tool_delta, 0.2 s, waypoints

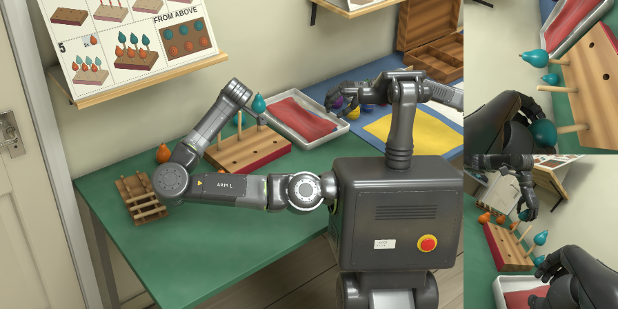R 333 955 1423, -49 87 4, -86 -50 8, 26, tips 15 26 125, 21 67 126, 4 68 125, -12 68 122, -27 69 109. L -35 930 1336, -51 84 19, -39 -3 -92, 43, tips 16 -17 124, 21 -74 125, 4 -75 125, -13 -69 121, -28 -90 109. Base. Camera 1083, 0 62 78, 100 0 0

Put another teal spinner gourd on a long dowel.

R500500501501499499501t500500500i500501500m500500500r500500500l500500500 L505500509500500500485t499490499i500505499m500505499r500499500l500500500 B500500500
